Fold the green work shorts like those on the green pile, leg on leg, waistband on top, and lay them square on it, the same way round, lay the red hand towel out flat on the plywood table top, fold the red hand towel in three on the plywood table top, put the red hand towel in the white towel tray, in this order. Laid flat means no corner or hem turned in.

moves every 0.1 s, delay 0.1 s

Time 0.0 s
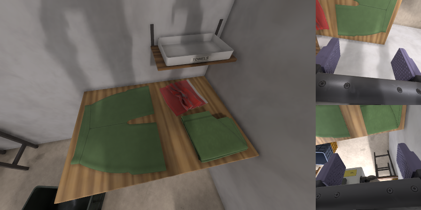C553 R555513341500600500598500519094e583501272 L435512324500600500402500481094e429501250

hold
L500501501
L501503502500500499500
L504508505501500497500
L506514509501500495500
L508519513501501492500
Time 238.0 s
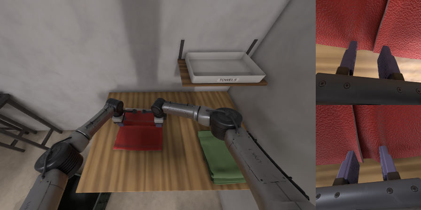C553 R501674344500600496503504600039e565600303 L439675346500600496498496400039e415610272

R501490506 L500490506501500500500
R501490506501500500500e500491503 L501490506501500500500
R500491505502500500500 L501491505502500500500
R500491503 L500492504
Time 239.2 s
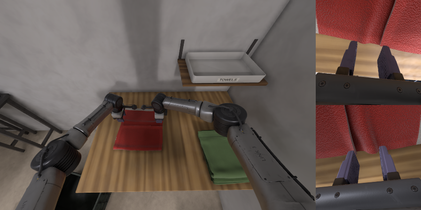C553 R501668347500600500503500600039e566596305 L439668349500600500498500400039e414607273

R495500495500499500500 L495500493 B505499496
R495500493 L495500491500499500500 B507499495
R493500490500499500500 L493500488500499500500 B509498494
R492500489500498500500 L492500486500498500500 B511498492
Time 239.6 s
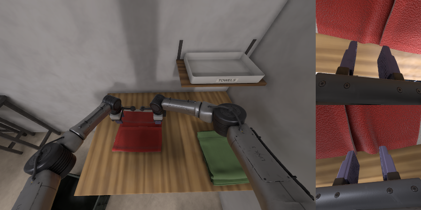C553 R499668344500600500501500600039e566596305 L436668345500600500499500400039e408608269

R491499488500498500500 L492500484e479500489 B512499491
R490499486500498500500 L491500482500498500500 B513498490
R489500485500498500500 L489500480500498500500 B514497490
R491501484500498500500 L491500479500498499500 B515498489
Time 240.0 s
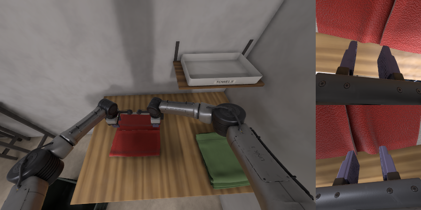C553 R495668338500600500498500600039e565596305 L432668337500600500502500400039e399609263

R490500483500497500500 L490500479500498500500 B516499488
R488500483 L489500478499498500500 B516498488
R490500484500498500500 L490500478499497500500 B515498489
R493500484500498500500 L493500479 B515499489
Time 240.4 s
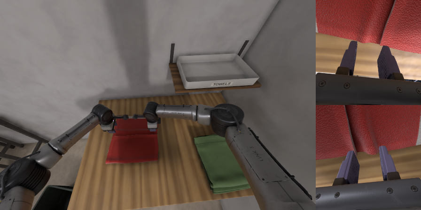C553 R490668331500600500495500600039e564596304 L428668327500600500506500400039e390610256

R491500483500498500500e495496501 L492501479500498500500 B514498489
R491500485500498500500e495497501 L491500481500498500500 B514498490
R494500487500498500500 L494500483500498500500 B513500491
R494500488499498500500 L494500485 B511500492
